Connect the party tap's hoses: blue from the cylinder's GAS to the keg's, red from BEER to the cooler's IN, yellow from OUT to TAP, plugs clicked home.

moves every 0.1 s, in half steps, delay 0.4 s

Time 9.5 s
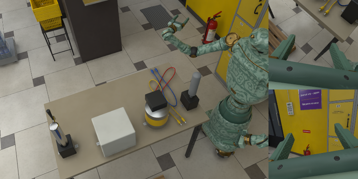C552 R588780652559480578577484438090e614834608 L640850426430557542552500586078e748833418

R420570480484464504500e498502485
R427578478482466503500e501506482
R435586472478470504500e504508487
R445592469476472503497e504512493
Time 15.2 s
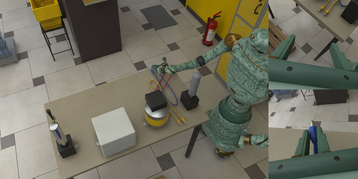C552 R531872605434545560570509571016e633856603 L640850426430557543552500586078e748833418

R493488489507468519500
R495486488507466519500
R497484489507466519500
R501486490507466517500
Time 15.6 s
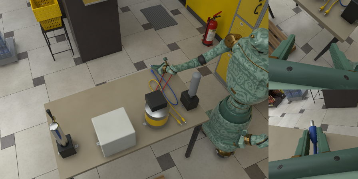C552 R530871603425538554562511578016e635857607 L640850426430557543552500586078e748833418

R503488489506464514500
R507488485506464514500
R509490484507464512500
R511490484508462509500
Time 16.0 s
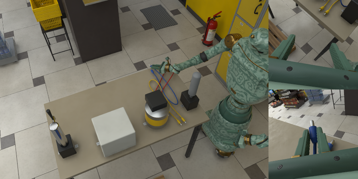C552 R529868600408522532536514592016e642857618 L640850426430557543552500586078e748833418

R511492483508462507500
R515494479508462507500
R515496477507462504500
R515496477508462502500
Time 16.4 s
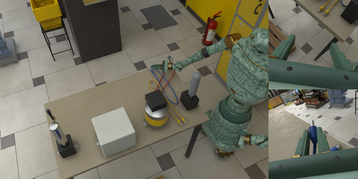C552 R531866597401513510512512598016e647855628 L640850426430557543552500586078e748833418

R518498476510464501500
R520500475511464499500
R520500475511464497500
R522502475511462497500
